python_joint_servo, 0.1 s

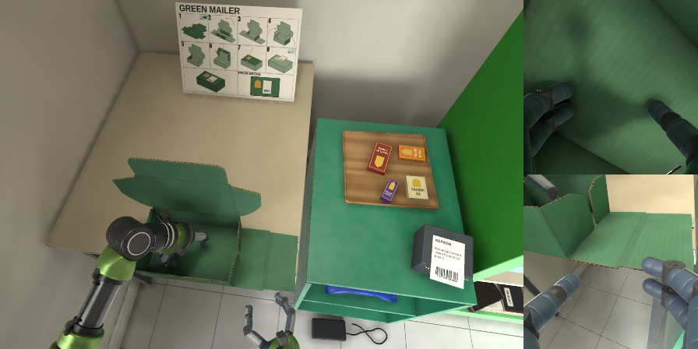R joints 33 -13 102 77 -100 12, 481 -223 23, 84 42 -34, 42 -91 -7, 60, tips 0 -39 146, 12 38 146, -12 39 147. L joints -18 20 87 24 -76 142, 595 7 19, 0 0 -100, 55 -84 0, 72, tips 0 45 146, 12 -44 147, -12 -44 147. Torso joints 511. Base. Camera 391 -256 859, 49 9 -87, 12 -99 -4
right.servo_j([0.577, -0.234, 1.774, 1.344, -1.741, 0.210])
right.gripper.move(0.060)
right.move_thumb(0.000, -0.039, 0.146)
right.move_index(0.012, 0.038, 0.146)
right.move_middle(-0.012, 0.039, 0.147)
left.servo_j([-0.315, 0.351, 1.522, 0.424, -1.320, 2.477])
left.gripper.move(0.072)
left.move_thumb(0.000, 0.045, 0.146)
left.move_index(0.012, -0.044, 0.147)
left.move_middle(-0.012, -0.044, 0.147)
torso.move(0.511)
base.move(0.000, 0.000, 0.000)

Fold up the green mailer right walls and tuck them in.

right.servo_j([0.542, -0.190, 1.386, 1.586, -1.578, -0.253])
right.move_thumb(0.000, -0.040, 0.145)
right.move_middle(-0.012, 0.038, 0.147)
left.servo_j([-0.311, 0.339, 1.500, 0.437, -1.290, 2.458])
left.gripper.move(0.070)
left.move_thumb(0.000, 0.047, 0.146)
left.move_index(0.012, -0.039, 0.147)
left.move_middle(-0.012, -0.042, 0.148)
torso.move(0.510)
